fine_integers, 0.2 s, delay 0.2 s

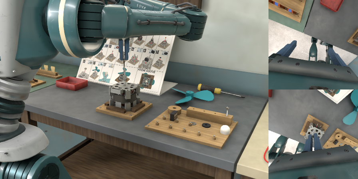R 417 -171 192, 0 -1 -100, 51 -86 1, 7. L 320 200 244, 0 0 -100, 0 -100 0, 110. Base. Camera -601 -594 435, 89 33 -32, 35 -93 1
41677,-17050,19211,30145,8318,-44,715,31979,20047,24447,-31415,-4,-2,11000,0,0,0

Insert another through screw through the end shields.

41804,-16013,17419,29697,9808,-49,25,31980,19988,24471,-31417,-2,-7,11000,-1,-6,0
